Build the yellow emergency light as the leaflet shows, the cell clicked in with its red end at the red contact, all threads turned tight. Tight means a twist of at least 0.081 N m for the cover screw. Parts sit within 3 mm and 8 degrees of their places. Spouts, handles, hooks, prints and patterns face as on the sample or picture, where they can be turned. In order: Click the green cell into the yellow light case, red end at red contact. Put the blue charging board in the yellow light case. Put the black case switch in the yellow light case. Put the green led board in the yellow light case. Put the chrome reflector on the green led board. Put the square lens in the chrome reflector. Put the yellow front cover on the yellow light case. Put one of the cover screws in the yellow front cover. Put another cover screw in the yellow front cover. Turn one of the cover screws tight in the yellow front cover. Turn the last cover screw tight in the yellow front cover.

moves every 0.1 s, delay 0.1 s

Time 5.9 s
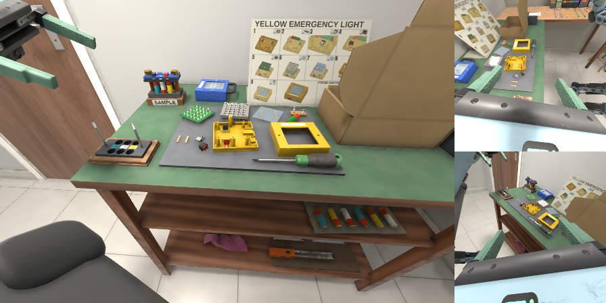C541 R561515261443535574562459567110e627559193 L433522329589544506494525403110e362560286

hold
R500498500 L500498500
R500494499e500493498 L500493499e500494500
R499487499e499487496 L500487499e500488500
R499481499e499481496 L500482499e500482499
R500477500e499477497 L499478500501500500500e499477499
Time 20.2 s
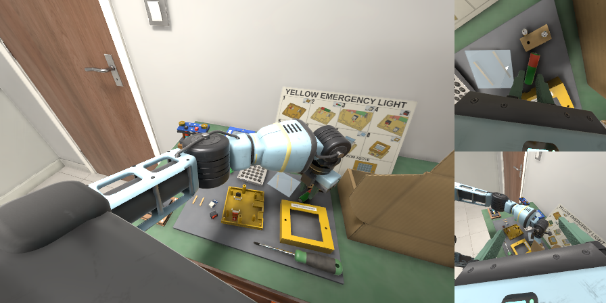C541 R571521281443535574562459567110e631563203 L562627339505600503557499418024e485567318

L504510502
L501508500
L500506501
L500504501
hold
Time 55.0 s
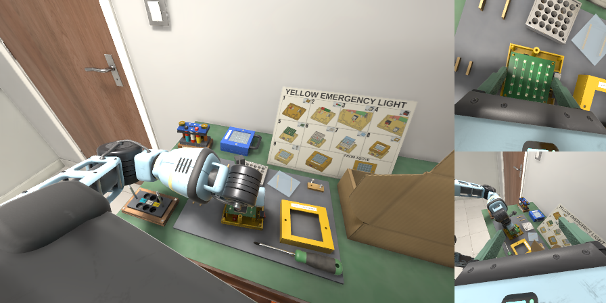C541 R571521281443535574562459567110e631563203 L507625331507590543598500483091e429581329

hold
hold
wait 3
L501496501
L501491504500500500504
L504488512500502500500
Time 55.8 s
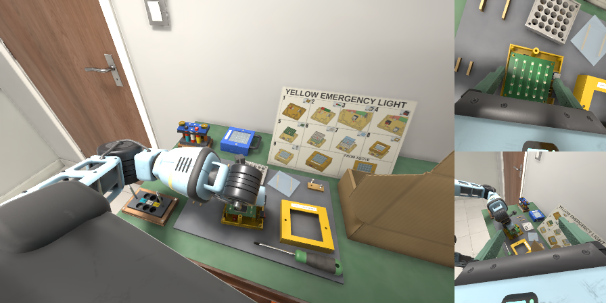C541 R571521281443535574562459567110e631563203 L507624331507590543598500482098e430581329

L508489522501504500504
L513491536501506500500
L516493545501508500500
L517497546501509500500
L516499543501508499500
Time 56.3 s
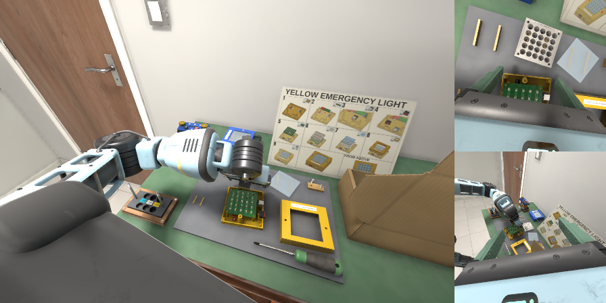C541 R571521281443535574562459567110e631563203 L513619348512589543596501472105e430576331

L512500532501506499500
L508500521501505499500
L505500510
hold
hold
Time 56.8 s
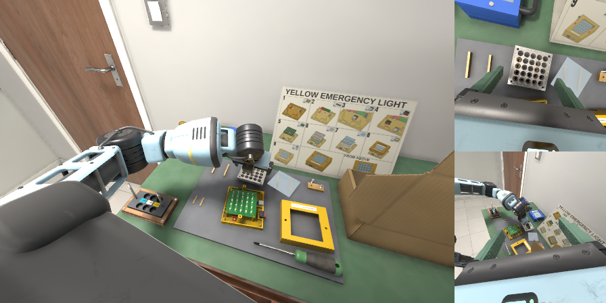C541 R571521281443535574562459567110e631563203 L518619361516589543593500464105e432574332

hold
L500503502
L501506505
L503510508
L504512510
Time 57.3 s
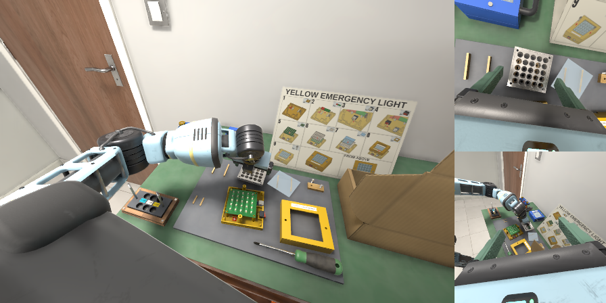C541 R571521281443535574562459567110e631563203 L518621362516589543593500464105e433574331

L504514509
L504514508
L502512505
L501509502
L500507500
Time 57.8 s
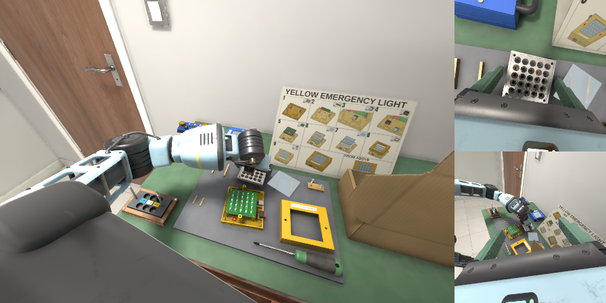C541 R571521281443535574562459567110e631563203 L520628366516589543593500464105e435577331

L500504500
L500502500
hold
L500500500500500500488
hold
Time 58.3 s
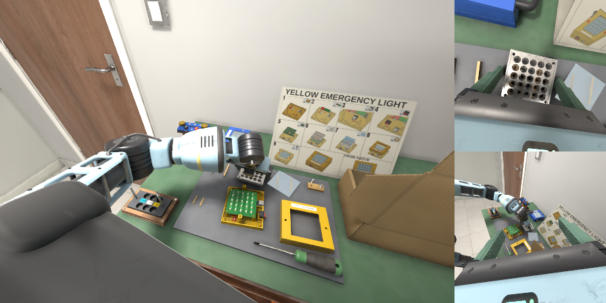C541 R571521281443535574562459567110e631563203 L520629366516589543593500464105e435578330

hold
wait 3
L500495500
L500489499e500491503
L499483496500499500500
L497480490500498500500
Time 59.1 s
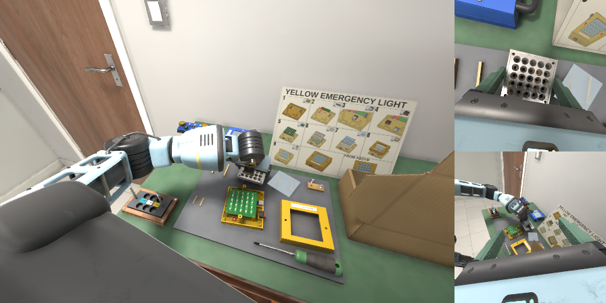C541 R571521281443535574562459567110e631563203 L520627366517589543593500464096e435576331

L494480479500497500500
L490483468500495500500
L487491455499493500500
L485497447499492501500
L485500448500492501500
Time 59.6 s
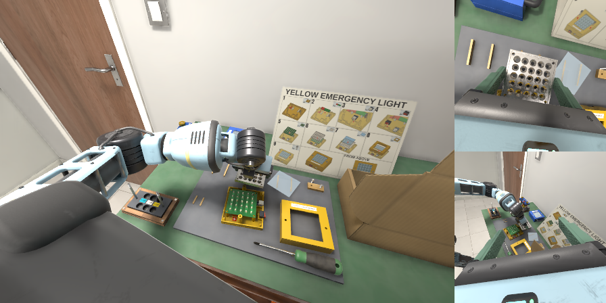C541 R571521281443535574562459567110e631563203 L516618352513589544596500471096e432575331

L487501455500493500500e503507498
L491502467499494500500e504499501
L494501479499496500500e505492503
L497501489e503493502
L499501496
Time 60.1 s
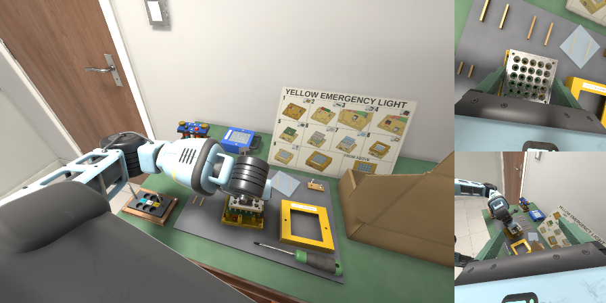C541 R571521281443535574562459567110e631563203 L510618331508589545599500483096e433576331

hold
hold
hold
L498501500
L496502500
L495503500501500501500
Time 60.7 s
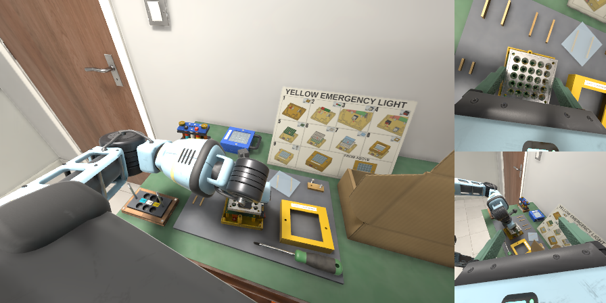C541 R571521281443535574562459567110e631563203 L509619330508589545599500483096e433575331

L496503501
L496503501
L496503500
L498504500
L500504500
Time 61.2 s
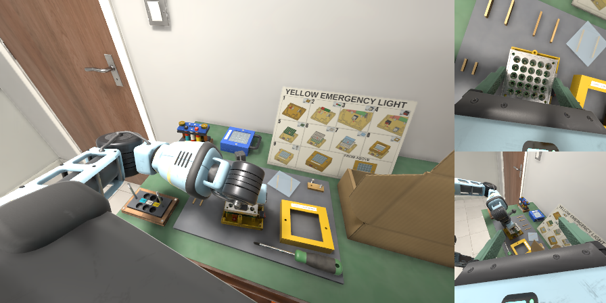C541 R571521281443535574562459567110e631563203 L507621330507589546599501483096e431576331

L500505500
L500505500
L499505500
L500505500
L500506500
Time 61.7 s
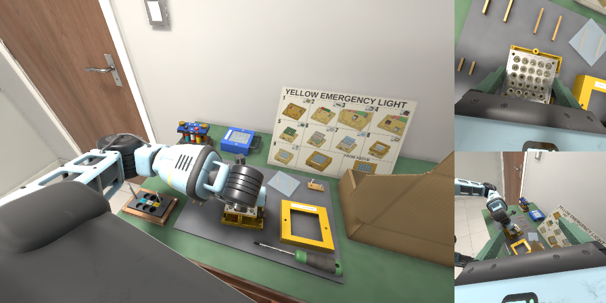C541 R571521281443535574562459567110e631563203 L507623331507589546599501483096e431577330

L500505500
L500500500
hold
hold
hold
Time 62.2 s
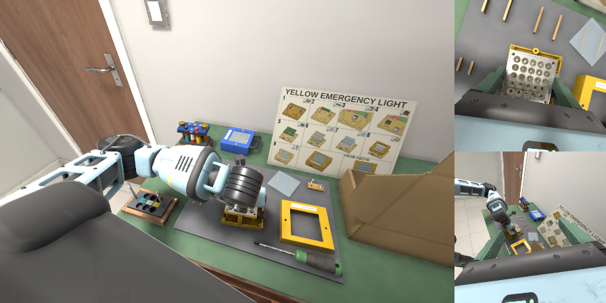C541 R571521281443535574562459567110e631563203 L507624331507589546599501483096e430577330

hold
hold
L500500500500500500510
L500500500500500500507
hold
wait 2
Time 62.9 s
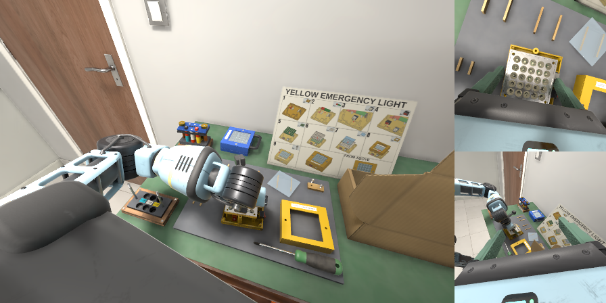C541 R571521281443535574562459567110e631563203 L507624331507589546599501483103e430577330

hold
L500495500
L501491501500501500500
L507488504500503500500
L514487508500506500496
L526487513500511500500
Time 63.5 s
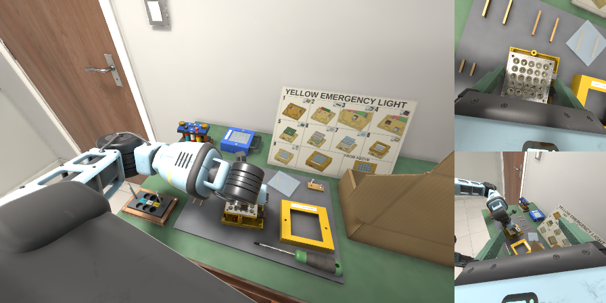C541 R571521281443535574562459567110e631563204 L508620331508589545598501481103e431576331

L536489519500515500497
L543494523501519500500
L548498526501521499500
L547502525501521499500
L543504523500519499500
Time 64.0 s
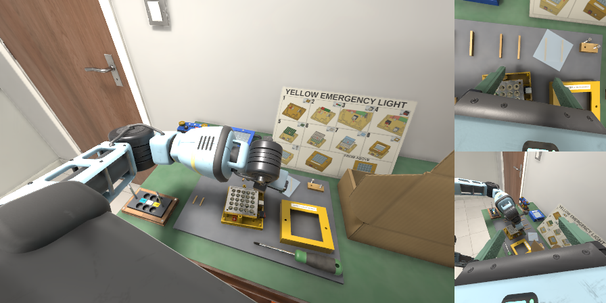C541 R571521281443535574562459567110e631563203 L528616342521589542589501454097e441571332

L533507517500515500500
L524507512501510499500
L513507507501506499500
L505507503
hold
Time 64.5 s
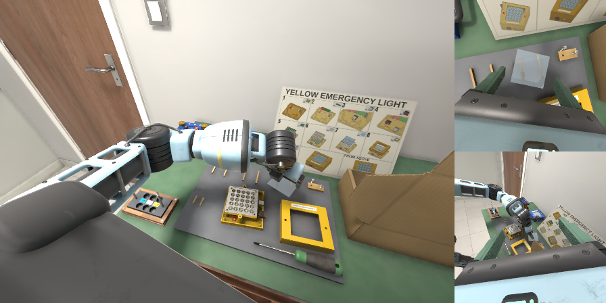C541 R571521281443535574562459567110e631563203 L544619350531588536575501434097e450571331

L500502499
hold
hold
L501503502
L503506504
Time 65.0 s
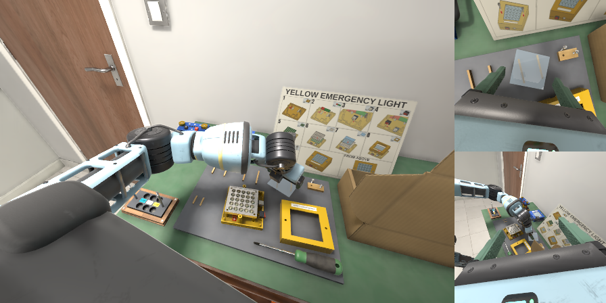C541 R571521281443535574562459567110e631563203 L544620350531588536575501433097e450572331

L505509505
L507511507
L507514507
L506515507
L504513504
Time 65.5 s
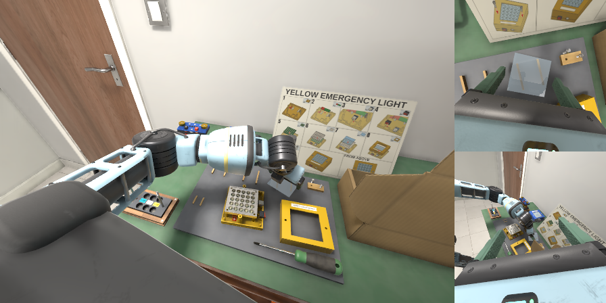C541 R571521281443535574562459567110e631563203 L547625353531588536575500434097e453574330

L502509502
L501506501
L501504501e501498500
L500502500
hold
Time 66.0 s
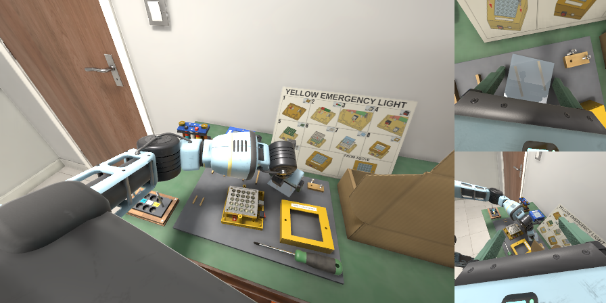C541 R571521281443535574562459567110e631563203 L548630355531588536575500434097e455576329

hold
L500500500500500500489
hold
hold
L500500500500500500497
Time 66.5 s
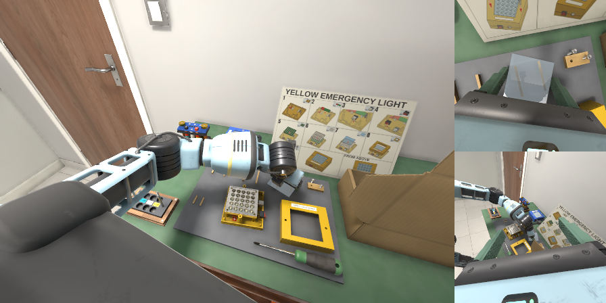C541 R571521281443535574562459567110e631563203 L548630355531588536575500434088e455575329

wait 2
L500495500
L500490500
L498483499500499500500
L493480496500498500500
L484479490500494500500
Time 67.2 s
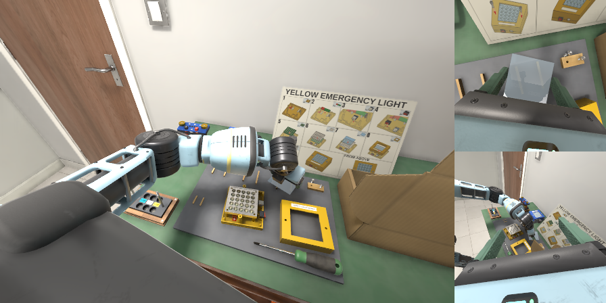C541 R571521281443535574562459567110e631563203 L547625354531588536575500434087e454574330

L475482484499490500500
L465489478499486500500
L457495472500482500500
L452500468500480500500
L451500468499480500500e476505500
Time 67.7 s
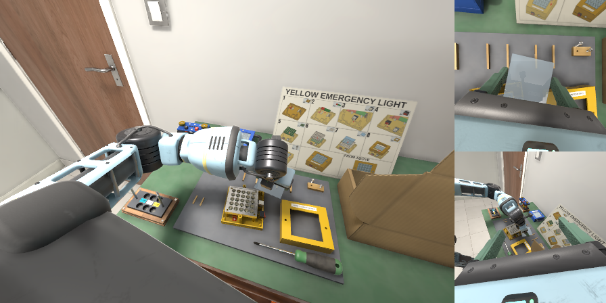C541 R571521281443535574562459567110e631563203 L530619343522588542589500454087e444572332

L455501471499482500500e480504499
L461501475500484501500
L472501482500488501500
L482501488499492500500e494498500
L491501494e497495502
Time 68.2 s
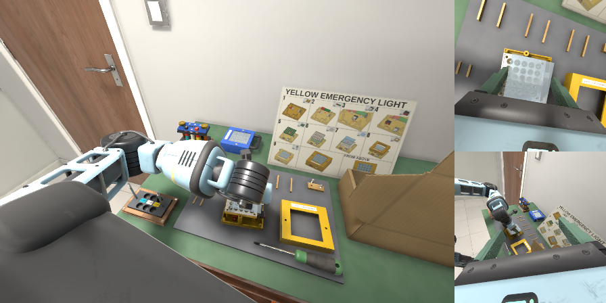C541 R571521281443535574562459567110e631563203 L510619330510588546598500481087e433575331

hold
L500501500500500501500
hold
L500501500
L499502501
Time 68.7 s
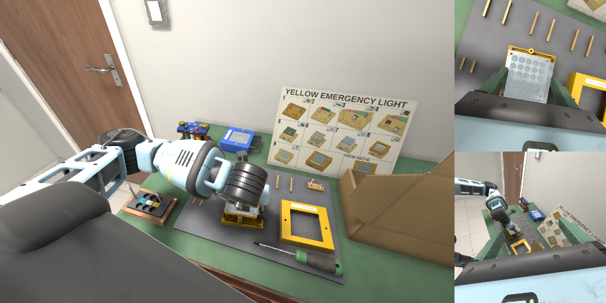C541 R571521281443535574562459567110e631563203 L509618329508588547598500483087e433574332

L498503503
L498503503
L497503503500500501500
L497503503
L498503503
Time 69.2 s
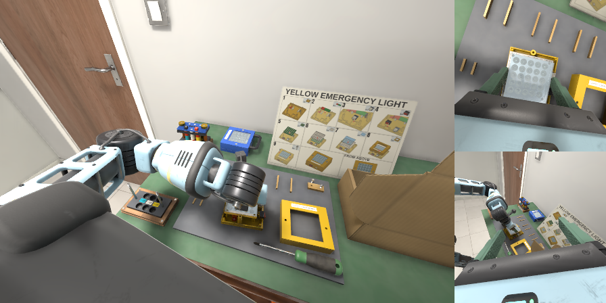C541 R571521281443535574562459567110e631563203 L508620330508588547598501483087e431574331

L499504502501500500500
L499504501
L500505500
L500505500
L500500500
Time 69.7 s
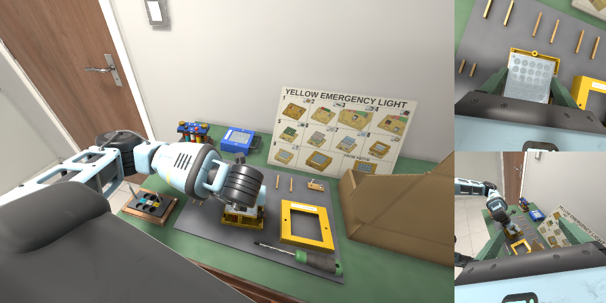C541 R571521281443535574562459567110e631563204 L507621331508588548598500483087e431575331

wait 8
L500500500500500500495
hold
hold
hold
hold
L500499500
L500499499
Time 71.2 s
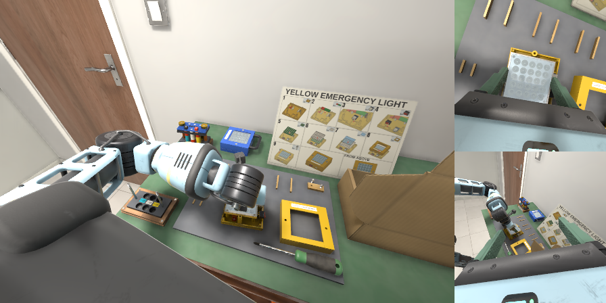C541 R571521281443535574562459567110e631563203 L507621331508588547598501483087e431575331

hold
hold
L500501500500500500510
hold
hold
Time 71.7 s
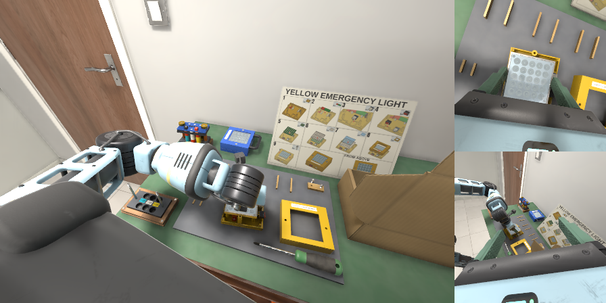C541 R571521281443535574562459567110e631563203 L507621331508588547598501483096e431575331

L500500500500500500487
hold
hold
hold
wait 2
L502497498500500500489
